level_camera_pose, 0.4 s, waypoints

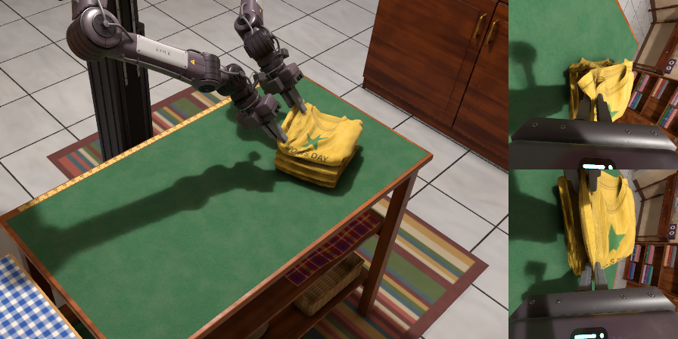R 128 1027 1198, 67 72 -18, 67 -69 -29, 5. L 182 1026 1323, 58 73 -37, 67 -68 -29, 11. Base. Camera 1121, 4 69 72, 100 -6 0
R532757549567572482567431471005 L546757581558573463567432471011 B500500500

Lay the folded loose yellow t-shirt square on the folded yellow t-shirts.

R530755550567572482567431471032 L544755582558573463567432471032
